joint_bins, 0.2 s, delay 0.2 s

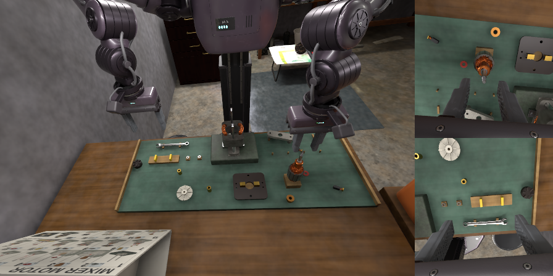R joints 134 48 -135 109 -71 22 -39, 466 -274 229, 0 0 -100, 4 -100 0, 80. L joints 113 28 -118 88 -73 20 -30, 538 159 199, 0 0 -100, 3 -100 0, 36. Torso joints 749. Base. Camera 879 -22 623, -66 -13 -74, -6 99 -13

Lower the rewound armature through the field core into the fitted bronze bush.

128 128 128 128 128 128 128 185 121 127 126 127 134 122 128 83 128 128 128 128
